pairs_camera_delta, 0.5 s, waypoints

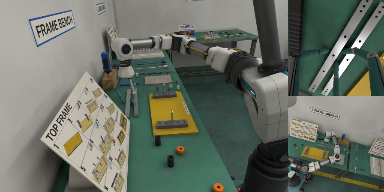R -80 27 1067, 7 88 46, 100 -8 0, 41, tips 0 -30 199, 21 13 199, -22 13 199. Base. Camera 510, -7 -89 -46

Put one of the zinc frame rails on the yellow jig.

position x=+0 y=+3 z=+2 rotation rx=+0.1 ry=+0.1 rz=-0.2 grip=-21 thumb thumb_x=+0 thumb_y=+9 thumb_z=-2 index index_x=-9 index_y=-6 index_z=-3 middle middle_x=+9 middle_y=-6 middle_z=-3 | base forward=+0 left=+0 turn_left=+0.0
